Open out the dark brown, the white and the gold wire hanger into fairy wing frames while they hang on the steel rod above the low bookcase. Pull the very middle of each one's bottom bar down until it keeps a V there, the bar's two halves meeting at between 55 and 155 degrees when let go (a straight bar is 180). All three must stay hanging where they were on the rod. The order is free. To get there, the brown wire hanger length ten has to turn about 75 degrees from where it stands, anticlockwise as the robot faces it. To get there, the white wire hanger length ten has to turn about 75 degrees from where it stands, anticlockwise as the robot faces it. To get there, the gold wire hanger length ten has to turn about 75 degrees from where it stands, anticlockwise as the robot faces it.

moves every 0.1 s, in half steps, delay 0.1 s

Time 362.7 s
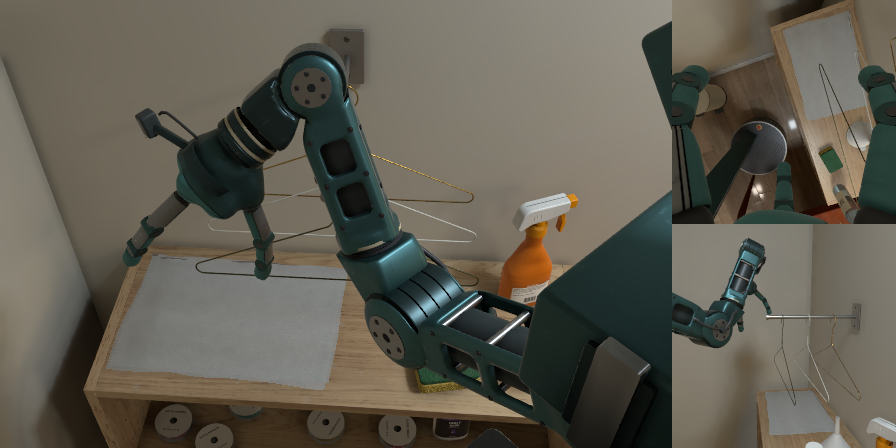C545 R456659406464592518577518561148t500416653i573542653m427542653e515662376

hold
R500504500502500499500t500506500i495497500m505497500
R498510501506502498500t500512500i490494500m510494500
R497518503511504495500t500511500i490494500m510494500
R493526504519506493500t500509500i491495500m509495500
R493536504526506489500t500506500i491495500m509495500
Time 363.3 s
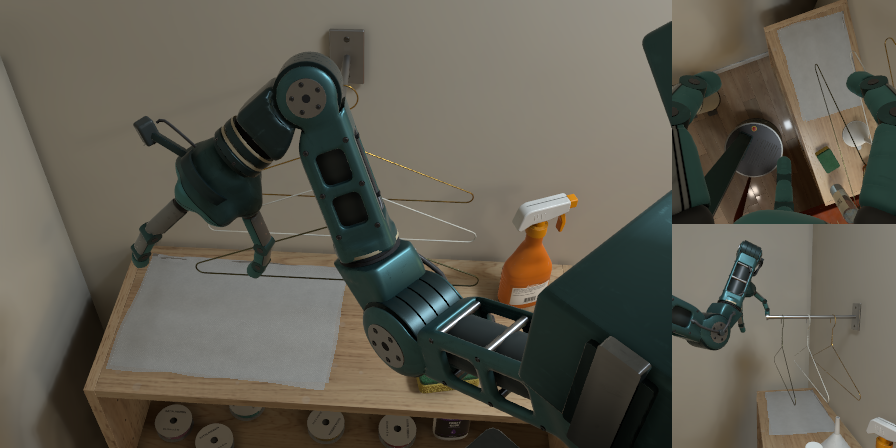C545 R455662407467591526579511560126t500428653i562536653m438536653e514664373

R493546504532508487500t500505500i491495500m509495500
R495546505535508484500t500505500i491495500m509495500
R499546504537508484500t500507500i491495500m509495500
R503544503536506482500t500508500i491495500m509495500
R507544502536506480500t500508500i490494500m510494500
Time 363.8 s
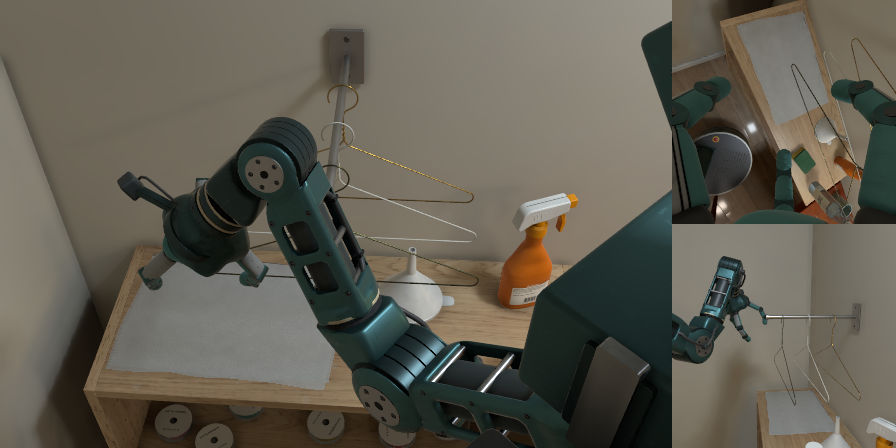C545 R455674409482582554582483554099t500438653i548528653m452528653e512675361

R509542502534504480500t500508500i490494500m510494500
R510542499533504478500t500508500i490494500m510494500
R512540499533504476500t500508500i490494500m510494500
R515538500533504476500t500508500i489494500m511494500
R516536500533504476500t500511500i489494500m511494500
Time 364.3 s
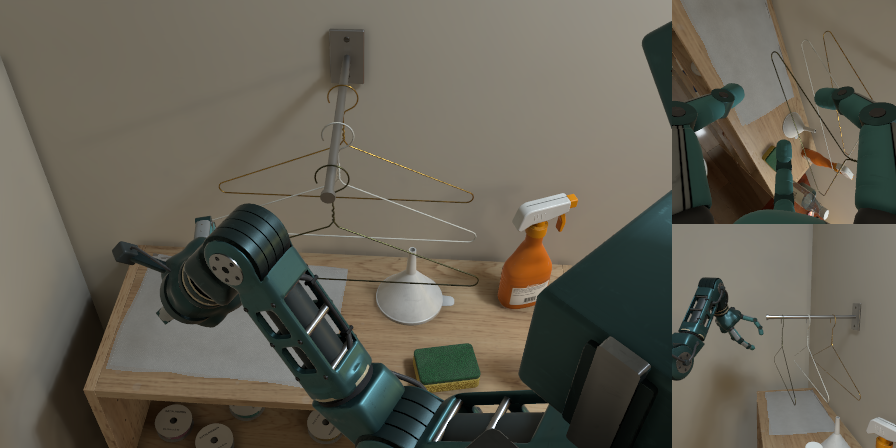C545 R458684410499565576578453542068t500451653i534520653m466520653e513684349

R518534499532504475500t500512500i489493500m511493500
R522532496530504475500t500513500i495497500m505497500
R522532496530504475500t500513499i495497499m505497499
R524532498530504475500t500513499
R525530499532504475500t500508497i487492495m513492495
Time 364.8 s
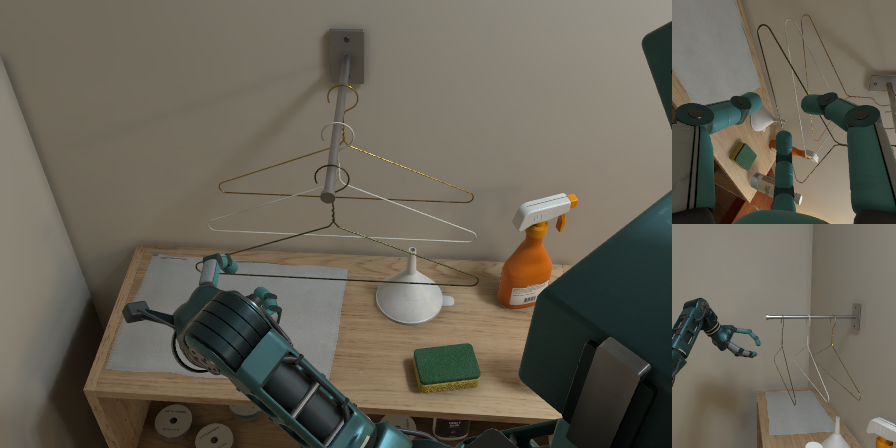C545 R464692410513540591565428522040t500470652i523514652m477514652e518692339

R525530499532504475500t500501500i498499500m502499500
R525532501530502475500t500502500i498499500m502499500
R529534507530500475500t500511497i490494495m510494495
R528534513530500475500t500500501i503502501m497502501
R531532521532500475500t500499502
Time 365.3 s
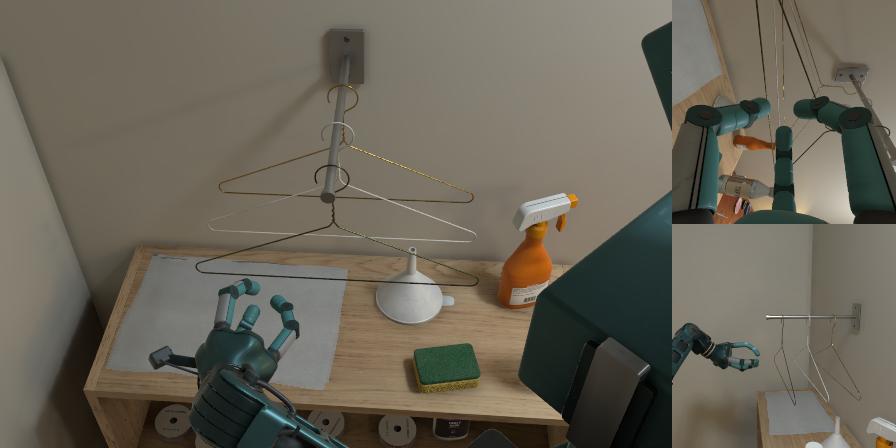C545 R471699412520509597547412498018t500479650i514508649m486508649e526698333

R533530530530500475500
R529524531525500479500t500499501
R522516527519500485500
R513508517512500491500
hold
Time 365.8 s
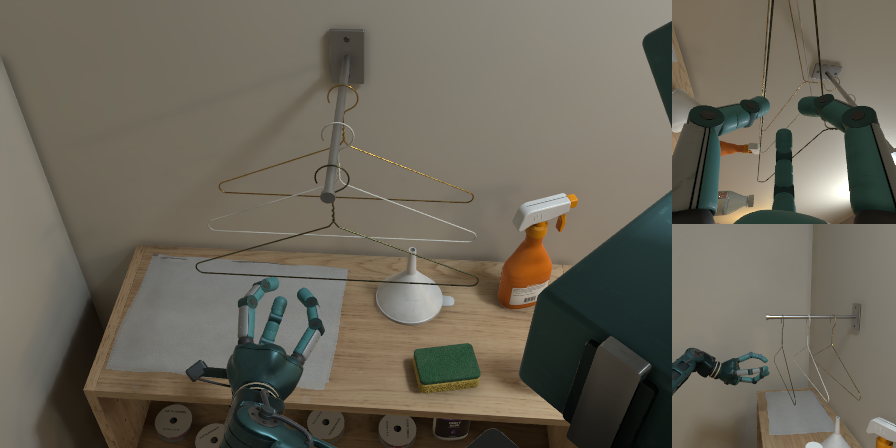C545 R477703419520486597532408480033t500475653i522512652m478512652e531701332

hold
hold
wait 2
R501510502e500510500
R501524502e500524500
R502540499e500538500
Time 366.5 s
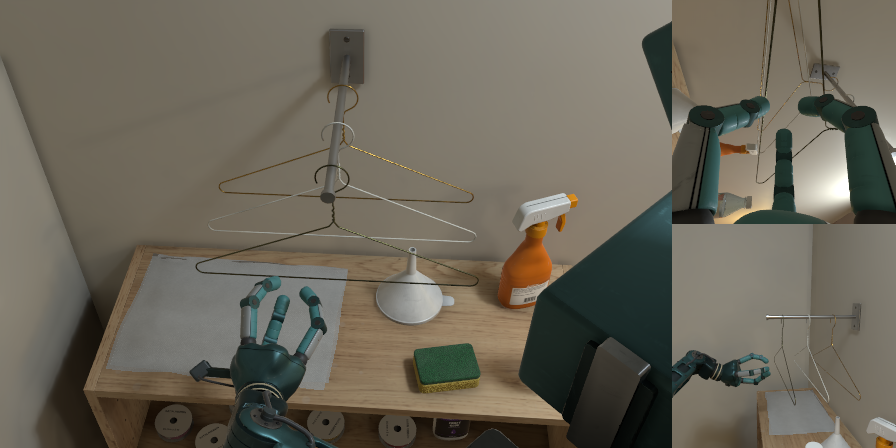C545 R477705419520485597532407479034t500475653i522513652m478512652e531703333

R500552500e500544500
R500556500e500546500
R500548500e500544500
R500540500e500542500
R500540500e500542500
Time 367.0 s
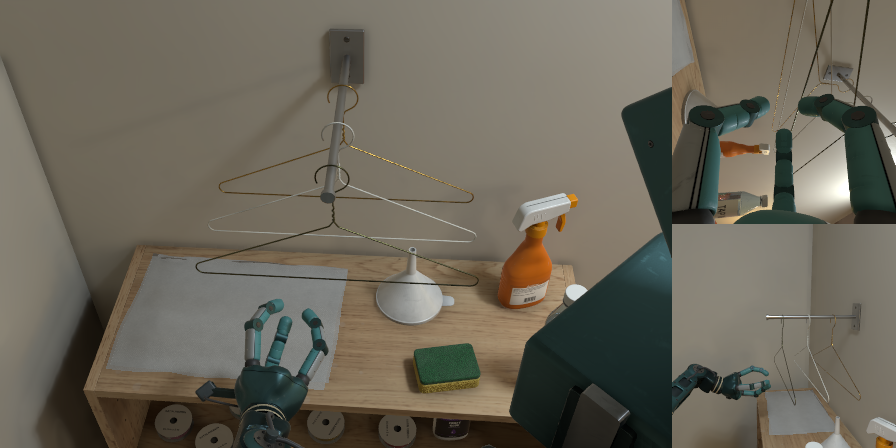C545 R477717419520485597532408479034t500475653i522513652m478512652e532714332

R500542500e500544500
R500542500e500544500
R500536500e500544500
R500526500e498538501
hold
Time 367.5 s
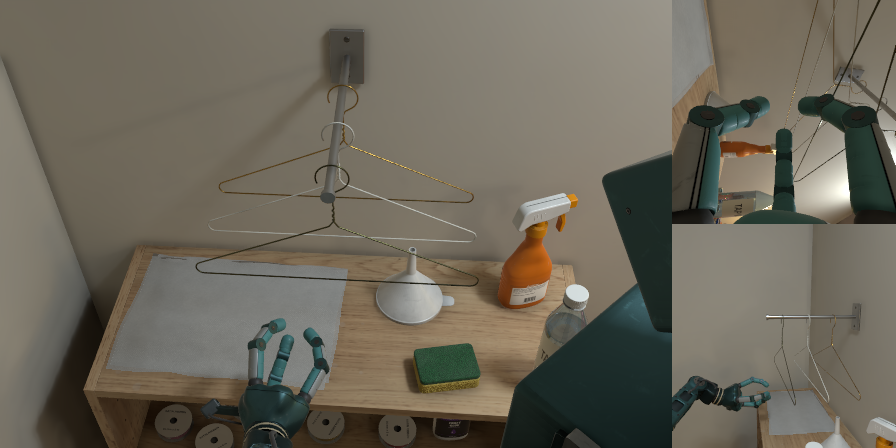C545 R477728419520485597532407479034t500475653i522513652m478512652e531725333

hold
hold
hold
hold
R508504508505502495500
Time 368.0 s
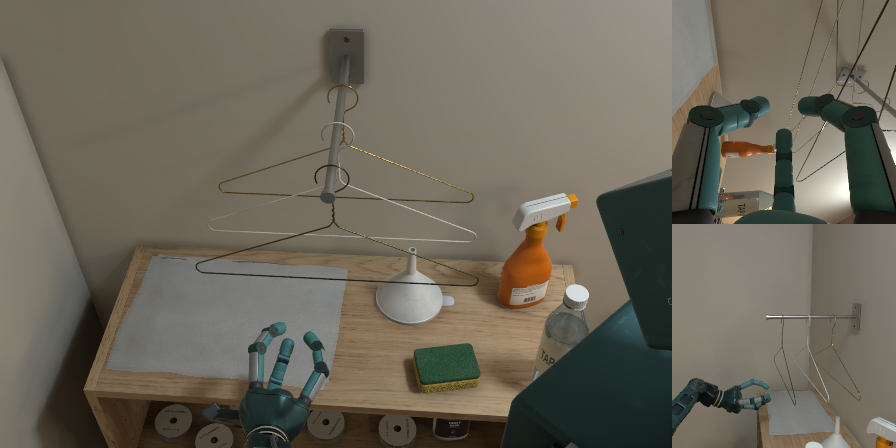C545 R477728419520485597532408479034t500475653i522513652m478512652e531726333

R516506520510502491500
R527506545519502485500
R536504565527502478500
R545498581530504475500
R547490589530504475500
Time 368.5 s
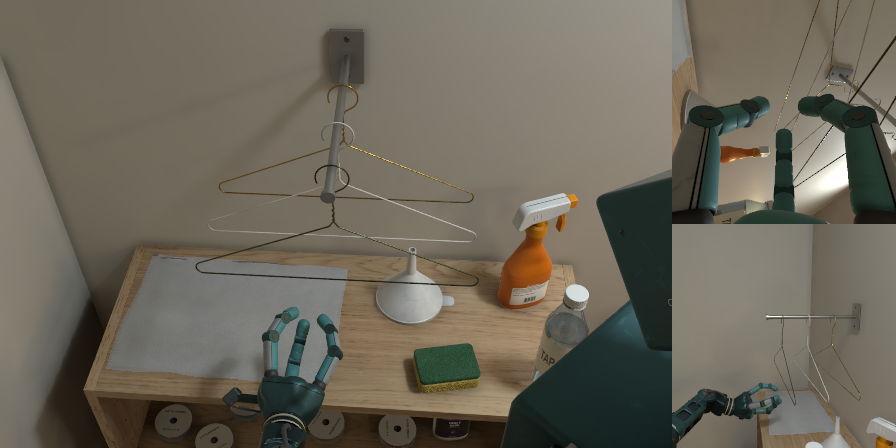C545 R484728431519465592517409462034t500475653i522513652m478512652e533725337

R547484595528502474500
R547482595524502473500
R544486583518500476500
R537488569512500482500
R528494548506498486500
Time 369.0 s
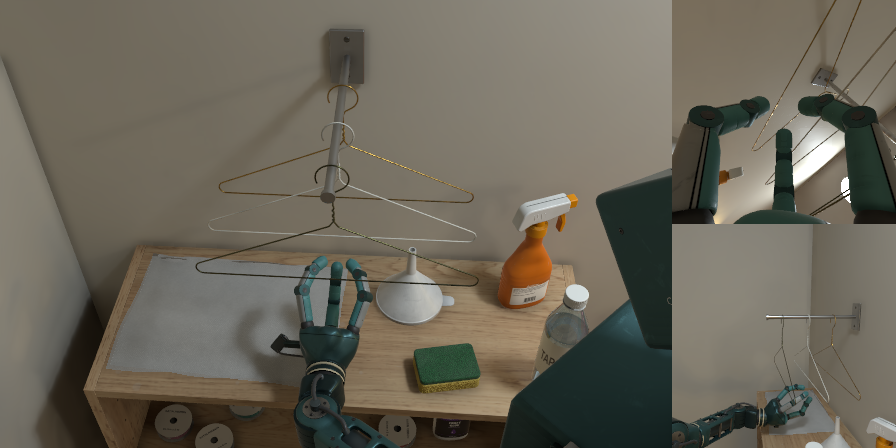C545 R495724453510445583498417444034t500475653i522513652m478513652e533721351

R517496531504498491500
R510500514
hold
R500500500
hold
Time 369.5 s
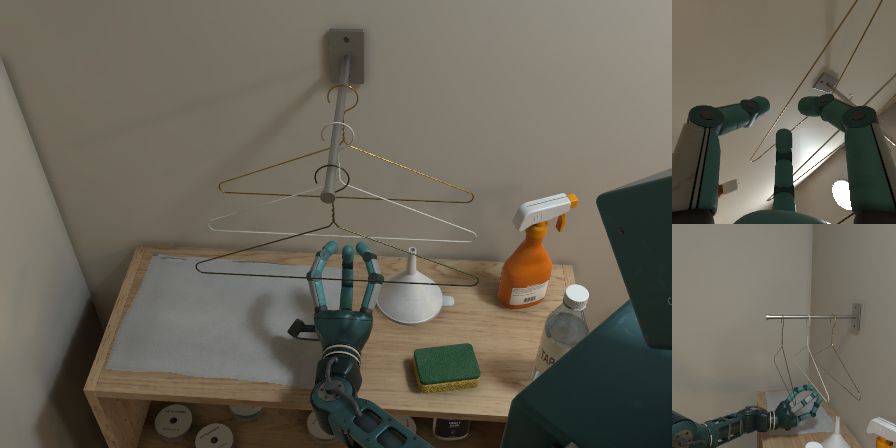C545 R498724457507443582495418443034t500475653i522513652m478513652e534720353

hold
R499488504
R497476511502502499500
R496460522
R496450532
R498446540
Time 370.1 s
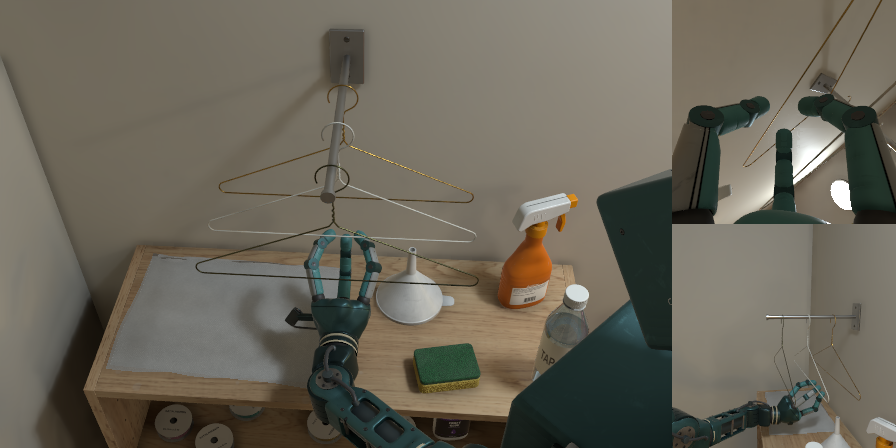C545 R497716461508442581495418442034t500475653i522513652m478513652e533718356

R501450543t500504499i498499500m502499500
R503460541t500506499i496498500m504498500
R504470536t500506500
R503482526t500505500i496498500m504498500
R501488518t500504500i496498500m504498500
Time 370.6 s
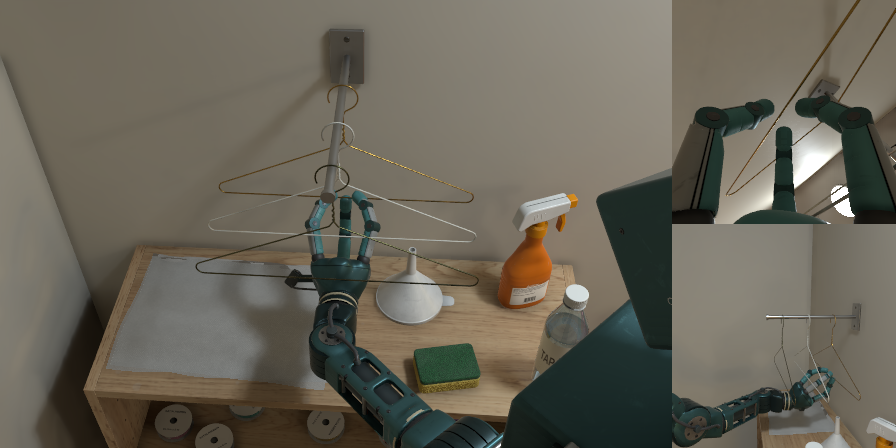C545 R497707471508442581495419442024t500481653i518510652m482510652e531713362

R500494508t500505500i496498500m504498500
R501498502498500501500t500505500i496498500m504498500
R500512500492500500500t500505500i496498500m504498500
R500528500485500500500t500505500i496498500m504498500
R501548498474500503500t500505500i496498500m504498500
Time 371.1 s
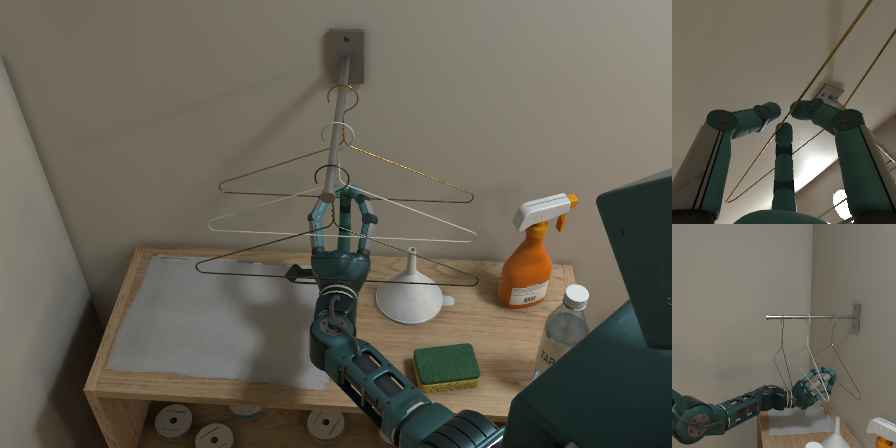C545 R497709472508446584495416447011t500488652i513508653m487507653e531713363

R501566498466500503500t500505500i495497500m505497500
R499578498460500505500t500505500i494497499
R500584500457500503500t500504500i493496499m507496499
R500592500455500504500i491495498m508495498
R501596502455500502500t500501500m509495498
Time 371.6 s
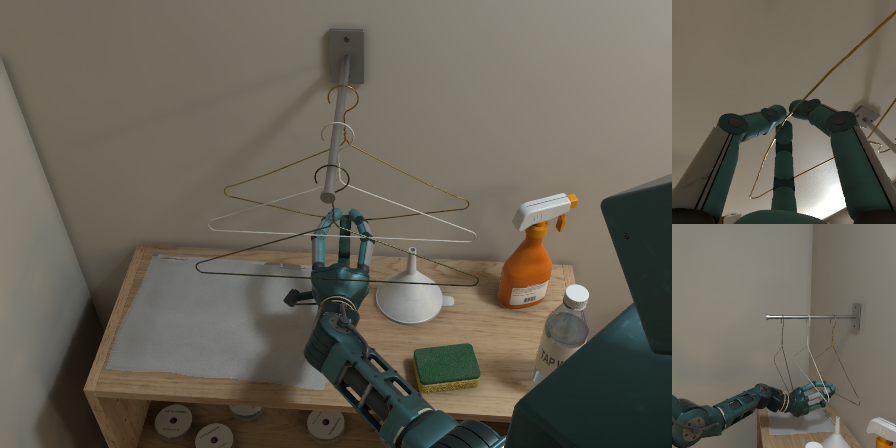C545 R497725472509475596498403475007t500493653i513507656m488507655e532714361

R502598501453500503500t500513493i481489488m519489488
R504596501455500502500t500525484i468482474m531482474
R504590499459500503500t500532475i462478462m538478462
R504578499467502501500t500531476i466480466m534480465
R506564498473502501500m534480467
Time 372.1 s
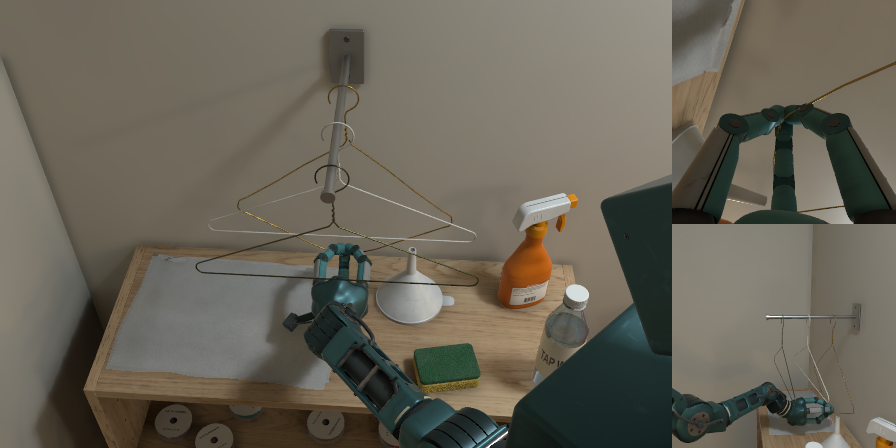C545 R497742473509507599501400507000t500494652i505503651m495503651e530711365

R506550500482502501500t500531477i467481468m533481467
R508532500492502500500t500519486i478487480m522487480
R508514498499502498500t500494497i502501496m498501496
R507496496506500498500t500481500i520512501m480512501
R505484496512500499500t500476501i524514502m476514502
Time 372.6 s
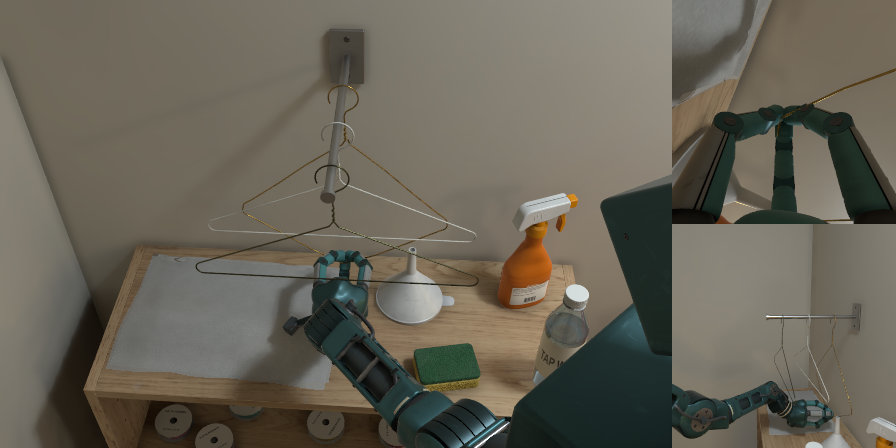C545 R497743473509510599501400510004t500488651i508504648m492505649e531711365

R503476497514502498500t500479502i526515504m474515503
R501470498516502498500t500490500i520512502m480511501
R504468499516502498500i514508500m486508500
R504468499514500498500i509505500
R502472499512500499500i504502500m497502500
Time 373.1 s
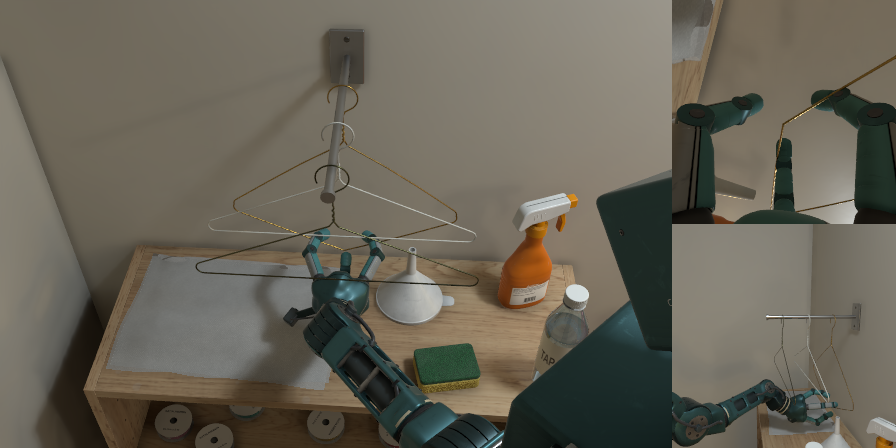C545 R497734472509497600500400497061t500468652i536521652m463521652e532714362

R502476499510500499500i500500501m501500501
R500484500i493496501m507496501
R500490500504500499500i491495500m509495500
hold
Ri495497500
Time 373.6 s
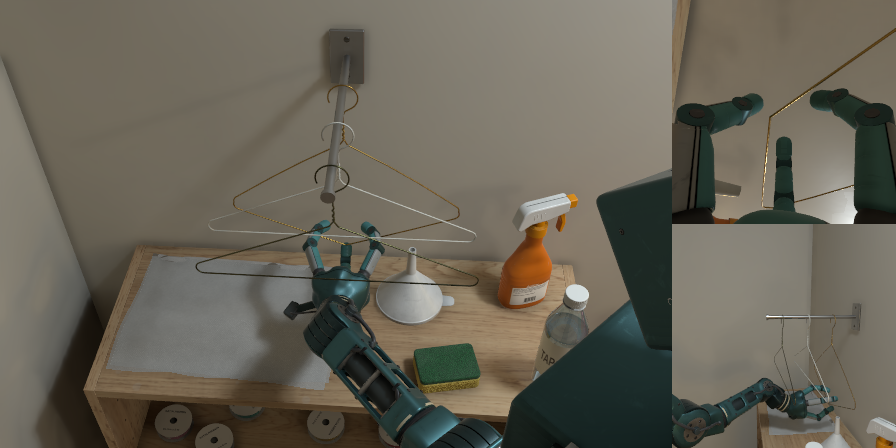C545 R497730472509492599499400492051t500468652i530517653m470517652e532714361

Rm502499500
hold
R501500498
R500502492502500501500
R499504482504500501500
R497506468508500500500
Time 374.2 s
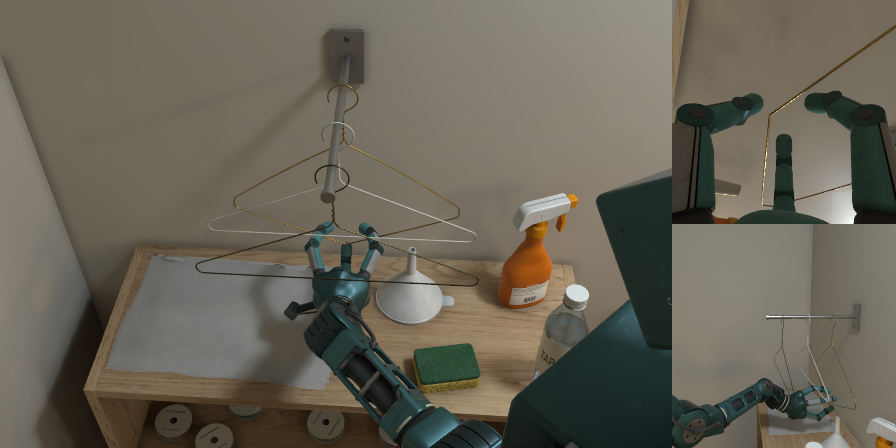C545 R497730471509491599499400491048t500468652i528516653m472516652e533716360

R496506454510500497500t500502500i497498499m502499500
R493502438518500497500t500504500i495497499m504498500
R493494427524500498500i495497500
R494480425531500498500t500504500m504498500
R494464431534500497500t500500501i500500501m501500500
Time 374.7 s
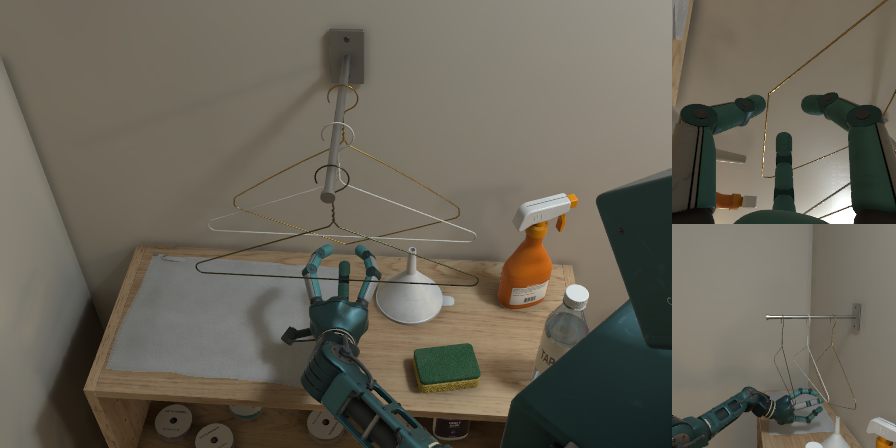C545 R496730457508477597498403477040t500472652i523514652m475514652e536723347

R495450443536500496500t500506498i492496497m508495497
R495442458537502498500t500502500i499499500m501499500
R496442472532502497500t500504499i494497498m505497499
R497450482526500497500t500508497i489494495m510494496
R501462489518500499500t500499501i502501501m499501501
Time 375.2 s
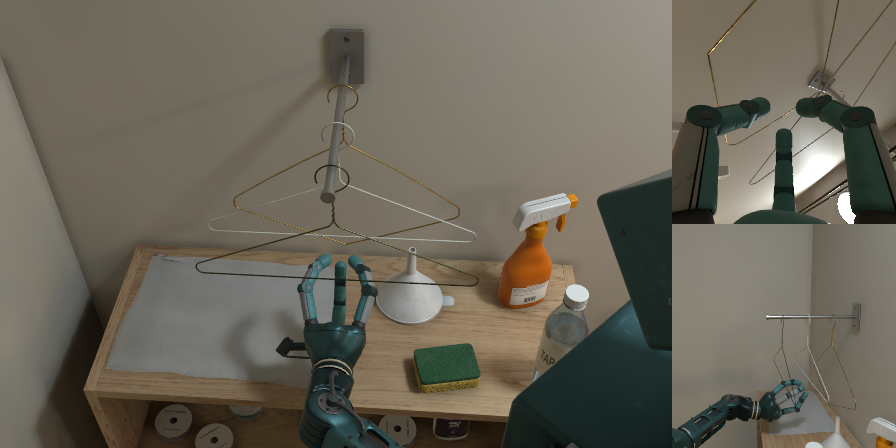C545 R495716445508449586495414450029t500476652i519511651m480512651e538726342

R501474496512500499500
R499488498
R500496500
hold
hold
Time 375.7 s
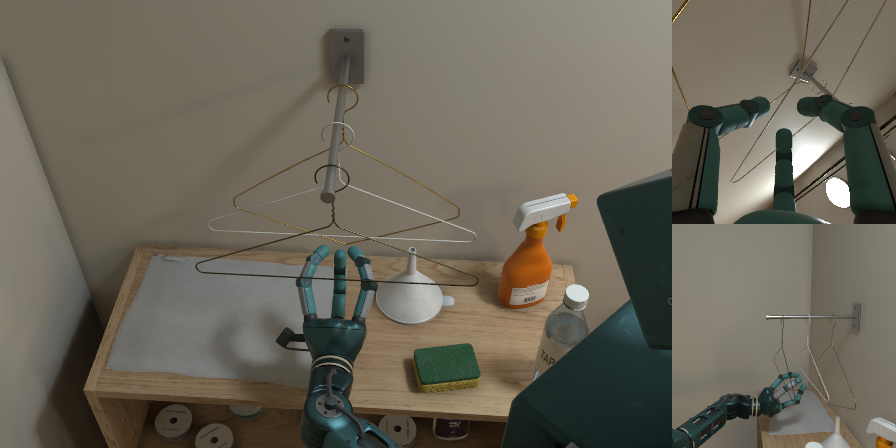C545 R495711444507443582494418443033t500475653i521512653m478512652e538726342

R503492512
R502484522502500499500t500503500i497498500m502499500
R502480531t500505500i495497500m504498500
R502482529500500500500t500506500
R502484522t500505500i495497500m504498500
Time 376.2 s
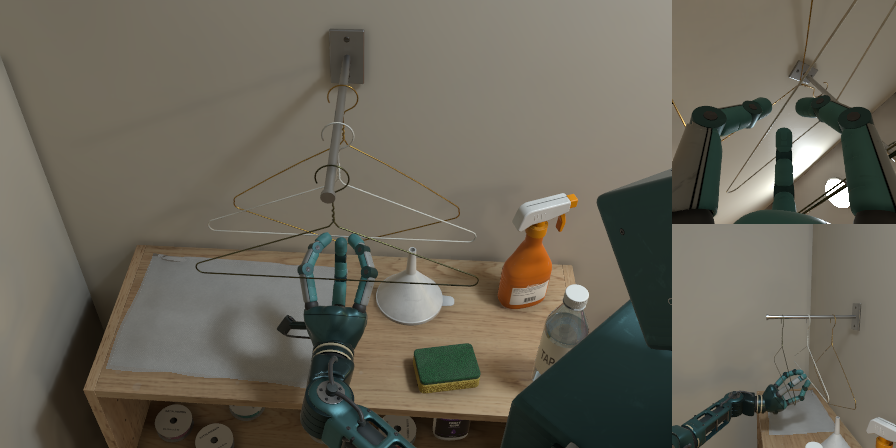C545 R495708449507442581494418443025t500479653i518510653m481511652e537724345

R502488516t500505500i495497500m504498500
R502494508t500505500i495497500m504498500
R501498502t500505500i495497500m504498500
R500512500494500502500t500505500i495497500m504498500
R499526498486500502500t500505500i495497500m504498500
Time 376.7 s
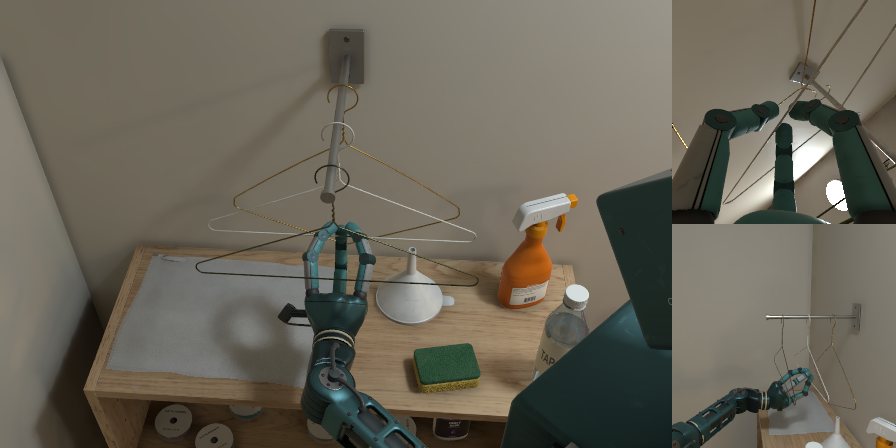C545 R495707451508444582495417444011t500487653i511506653m486508652e536724347

R499548498474500503500t500505500i495497500m504498500
R499566498464500504500t500505500i494497499m504497500
R502578499459500503500t500506500m505497500
R502582499457500503500m506496499
R502590501455500502500i493496497m507496498
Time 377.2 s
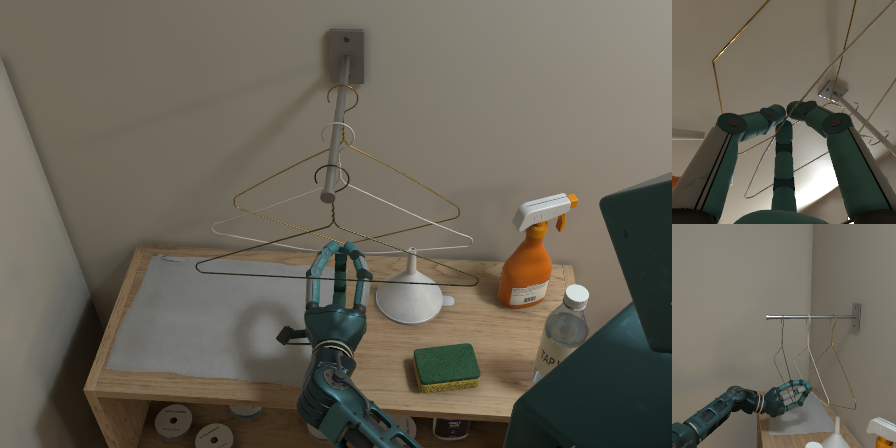C545 R495721451509469595498405469005t500494653i511506655m488507654e537724345

R501594502455500502500m505497497
R502596501455500502500t500514492i479488487m519489488
R502594501455500502500t500525483i466481473m531482475
R502584501459500503500t500533475i461477461m537479465
R502574501467502501500i463479463
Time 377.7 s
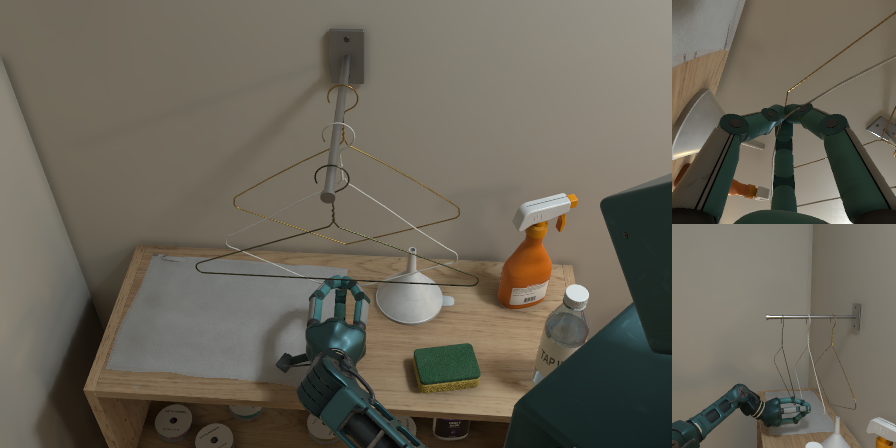C545 R495740451508503600501400503000t500494653i505503653m494503651e536723348

R504562501475502501500
R506548500482502501500t500531477i464479465m533481469
R506528500490500501500t500519485i476486477m522487480
R506510498499500498500t500493497i501501494m498501496
R506494498508502498500t500482499i520512500m480512501
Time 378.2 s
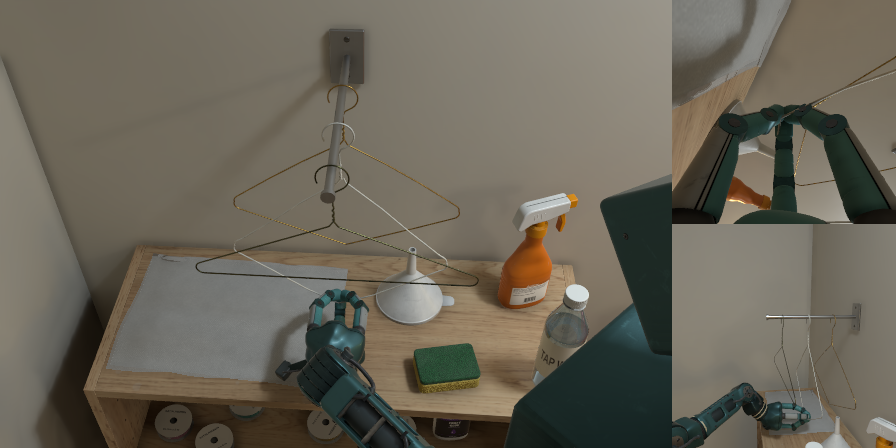C545 R495744452508512599501401512000t500492652i505503651m494503650e535722349

R504482499512502499500t500477500i524514501m476514502
R504472499514502498500t500480502i527515503m474515504
R504470499516500498500i521512501m480511502
R504468499516500498500i515508500m486508500
R502470499514500498500t500499500i509505500m492505500
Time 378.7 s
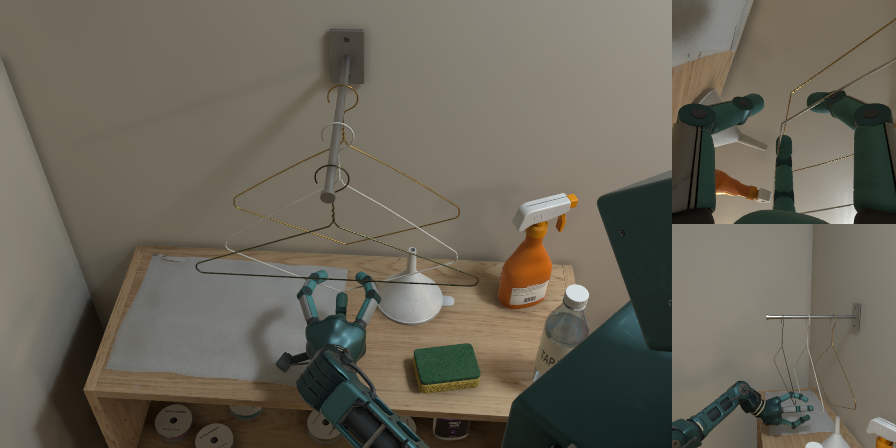C545 R495736451509499600500400499057t500468653i534520652m466520652e536724347

R500472500512502499500i504502501
R499478498510502499500i499499501m501499501
R499484498508500500500i492496501m507496501
R500490500i491495500m509495500
Ri492496500
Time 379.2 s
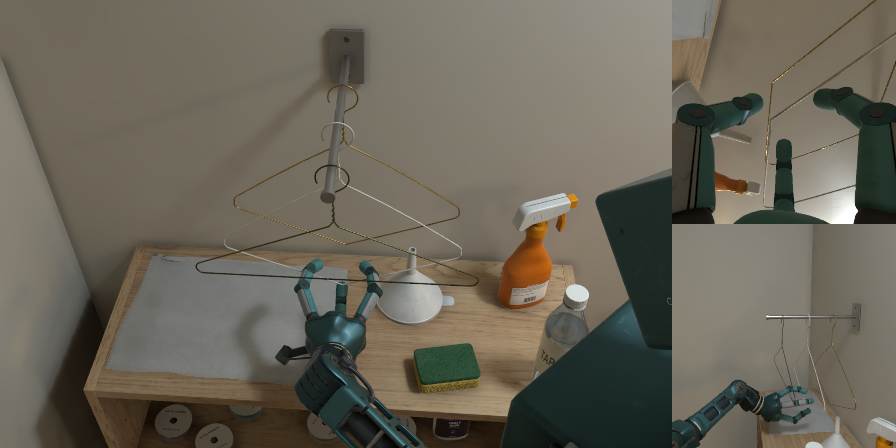C545 R495730451509492599499400492055t500468653i532519653m467519653e537724346

hold
R502500499m502499500
hold
hold
R500502492502500499500
R499504482504500499500
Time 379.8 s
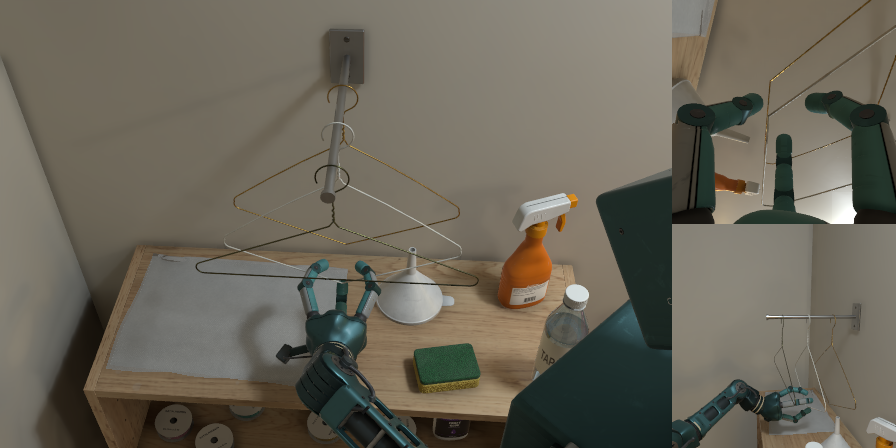C545 R495730451509491599499400491048t500468653i528516652m472516652e537724346

R497508466508500498500
R496508454512500499500t500503500i498499500m502499500
R493502438518500499500t500505500i496497500m504498500
R492492425527500499500t500505500m504498500
R493478423531500498500t500505500i496497500m504498500
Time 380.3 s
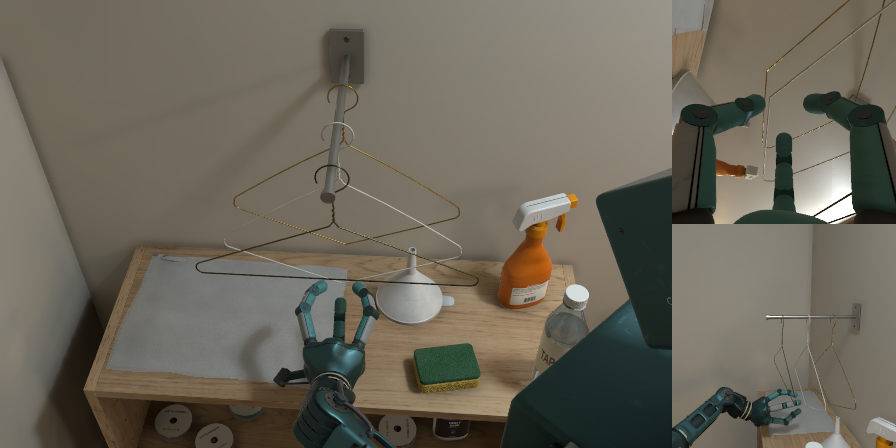C545 R494730437509478597498402478041t500472653i525515652m474515652e541728337

R493464429532500497500t500502499i497498499m503498499
R495448445530500496500t500509497i489494496m511494496
R497440457528500496500t500501500i499499500m501499500
R497440474522500498500t500505499i493496498m506496498
R497448482516502500500t500496502i504502502m497502502
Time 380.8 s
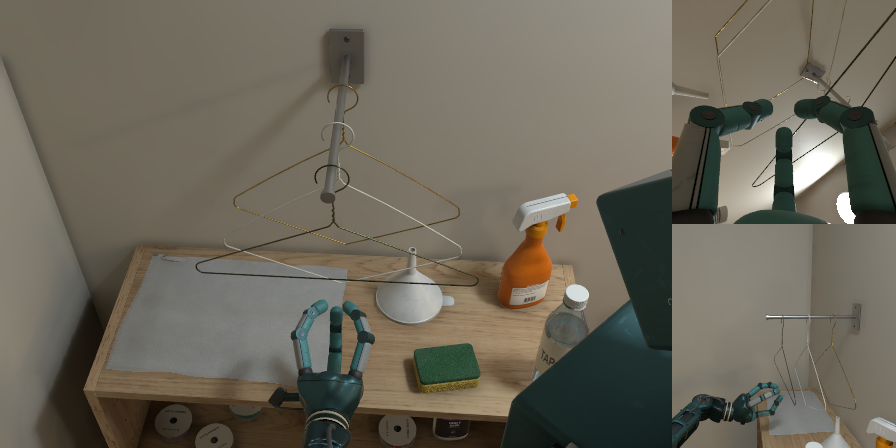C545 R493717424508455589496411455028t500478651i519511651m481511651e544730330

R499460490510502499500
R500472494506500498500
Rm498501501
R500496500
hold
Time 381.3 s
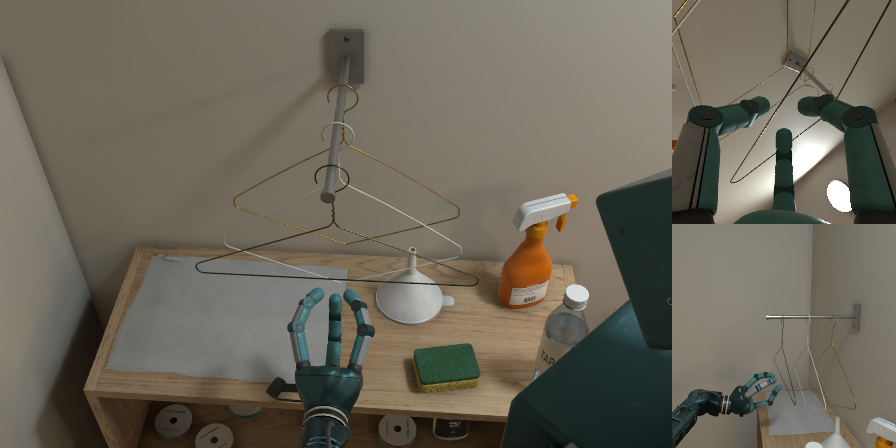C545 R493711422508451587495413451033t500475653i521512652m478512652e544730330

hold
R501494512
R502486524t500503500i498499500m502499500
R505482532t500506500i496498500m504497500
R504482530
R501486525t500506500i496498500m505497500
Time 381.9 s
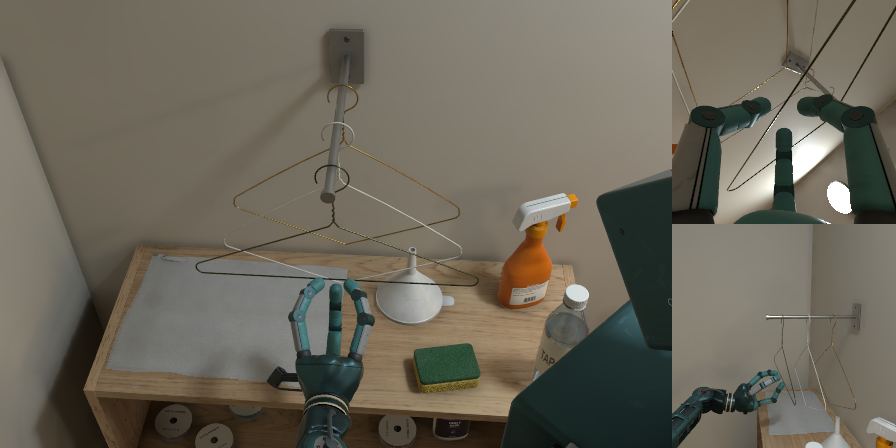C545 R493708427508450586495413451027t500479653i519511652m481511653e542730333

R500490516t500506500i496498500m505497500
R500494508t500505500i496498500m505497500
R501500502t500506500i496498500m505497500
R502512499494500502500t500506500i496498500m505497500
R502526499488500501500t500506500i496498500m505497500
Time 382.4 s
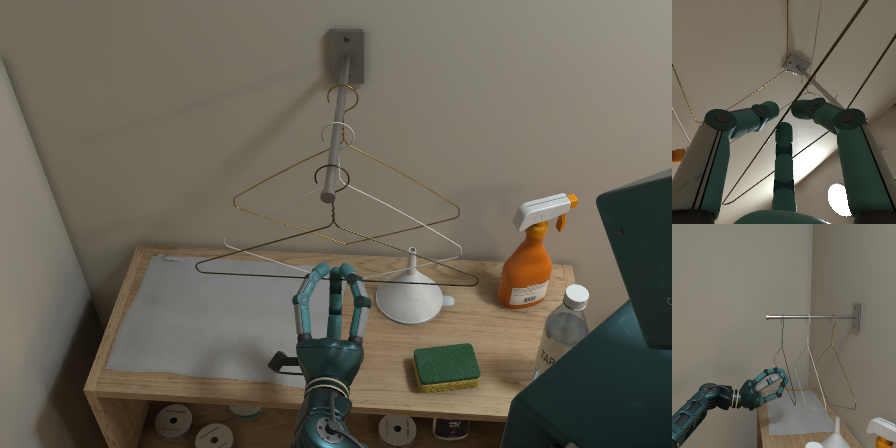C545 R493707430508451587495413451013t500487653i514508652m487507653e542729334

R499546498478500502500t500506500i496497500m505497500
R499564498470500504500t500506500i495497500m505497500
R499576498464500504500m507496499
R500582500461500502500i493496499
R501586502461500502500i492495498
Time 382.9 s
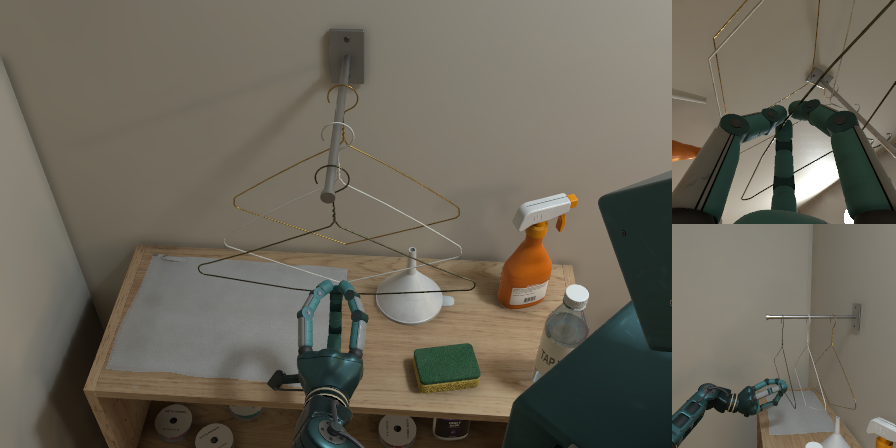C545 R493719430509471595498404471005t500495653i513507655m489506656e542729334

R501590502459500503500t500507496i489494494m513493493
R501592502459500503500t500519488i475486482m527484480
R502590501461500502500t500530479i465480468m538478466
R502582501465500501500t500532476i464479465m539478461
R502572501469500500500i466480467m537478463
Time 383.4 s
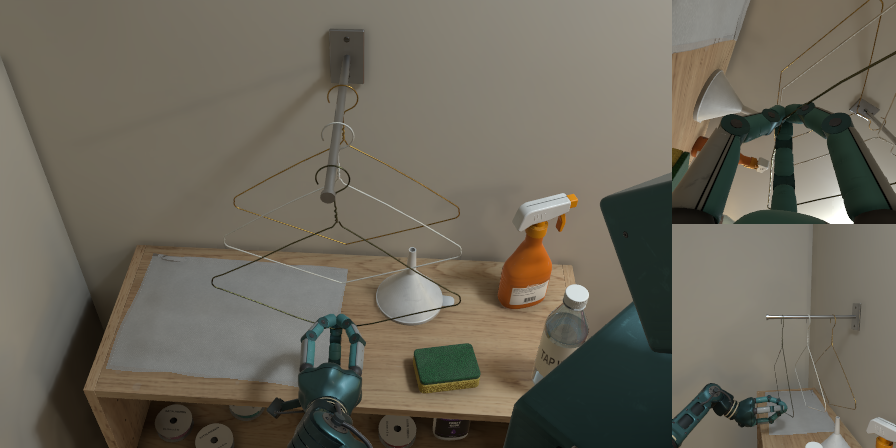C545 R493738430509502600501400501000t500495653i506504651m494503653e541729335

R504558501477500500500
R504544501484502500500i468481469m536479464
R504526501494502500500t500519485i478487480m525486477
R504508501501502498500t500493497i502501496m499500494
R504492499508500498500t500478499i520512501m480512499
